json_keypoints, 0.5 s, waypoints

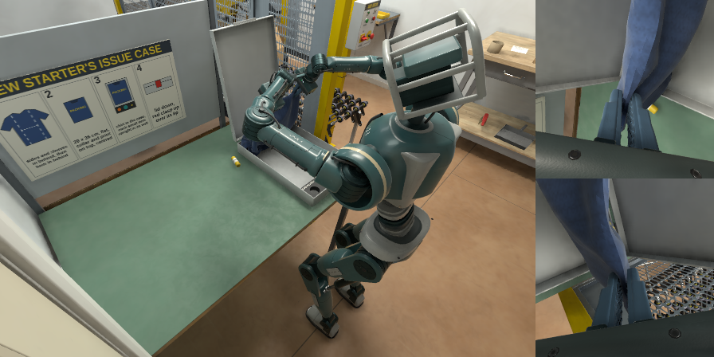R 622 -161 271, 55 0 -84, 84 2 55, 8. L 614 48 269, 55 1 -84, -84 -1 -55, 8. Base. Camera -188 756 907, 52 -49 -70, -67 -74 2
{"right": {"points": [556.2, -160.9, 371.7, 610.1, -161.0, 263.6, 633.2, -160.5, 278.7]}, "left": {"points": [548.6, 46.6, 369.5, 602.5, 47.4, 261.4, 626.1, 47.8, 276.8]}, "base": [0.0, 0.0, 0.000]}

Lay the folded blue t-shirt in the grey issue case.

{"right": {"points": [421.2, -165.8, 243.7, 465.4, -166.0, 131.3, 489.6, -165.3, 144.2]}, "left": {"points": [411.9, 43.5, 243.9, 455.1, 43.6, 131.1, 479.8, 43.7, 143.9]}, "base": [0.0, 0.2, 0.000]}
